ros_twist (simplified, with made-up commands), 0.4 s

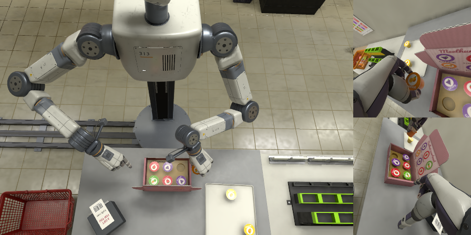R 410 -193 963, 0 0 -100, 50 87 0, 72, tips 15 -12 123, 15 106 124, 6 44 75, -10 40 66, -21 39 60. L 464 152 974, 0 0 -100, -78 -63 0, 24, tips 15 -19 124, 15 -72 125, 6 -45 63, -10 -42 56, -22 -42 51. Base. Camera 635 17 1987, -38 5 -92, 4 100 4

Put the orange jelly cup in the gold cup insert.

right_twist: {linear: {x: 0.000, y: 0.000, z: 0.000}, angular: {x: 0.00, y: 0.00, z: 0.00}}
right_gripper: {position: 0.072}
right_thumb: {thumb_x: 0.000, thumb_y: 0.000, thumb_z: 0.000}
right_index: {index_x: 0.000, index_y: 0.000, index_z: 0.000}
right_middle: {middle_x: 0.000, middle_y: 0.000, middle_z: 0.000}
right_ring: {ring_x: 0.000, ring_y: 0.000, ring_z: 0.000}
right_little: {little_x: 0.000, little_y: 0.000, little_z: 0.000}
left_twist: {linear: {x: -0.073, y: -0.128, z: -0.176}, angular: {x: 0.01, y: 0.00, z: 0.14}}
left_gripper: {position: 0.009}
left_thumb: {thumb_x: 0.000, thumb_y: 0.000, thumb_z: 0.000}
left_index: {index_x: 0.000, index_y: 0.000, index_z: 0.000}
left_middle: {middle_x: 0.000, middle_y: 0.000, middle_z: 0.000}
left_ring: {ring_x: 0.000, ring_y: 0.000, ring_z: 0.000}
left_little: {little_x: 0.000, little_y: 0.000, little_z: 0.000}
cmd_vel: {linear: {x: 0.000, y: 0.000}, angular: {z: 0.000}}
